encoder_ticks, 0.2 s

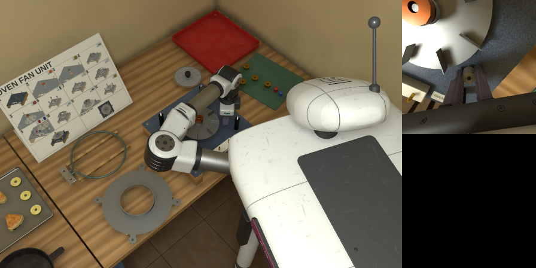R joints -75 104 88 133 78 82 -125, 588 46 85, 0 0 -100, 92 -38 0, 19. Torso joints 642. Base. Camera -236 426 1311, 53 -18 -83, -32 -95 0
1196,3228,3047,3558,2941,2983,629,19,642,0,0,2048

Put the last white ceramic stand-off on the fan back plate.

1197,3225,3055,3559,2949,2979,627,0,642,0,0,2048
